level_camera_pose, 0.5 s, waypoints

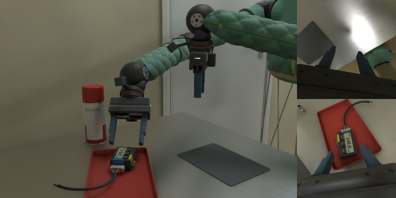R -65 322 780, -9 68 -73, -99 -1 12, 68. L 148 230 925, -1 100 -1, 29 1 96, 55. Camera 1226, -1 26 97, 100 2 0
R484581445491568427401499512068 L537558481499600499529501596055

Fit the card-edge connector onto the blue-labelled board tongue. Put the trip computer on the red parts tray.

R484565450492568427401500511068 L537557481500600500529500596054
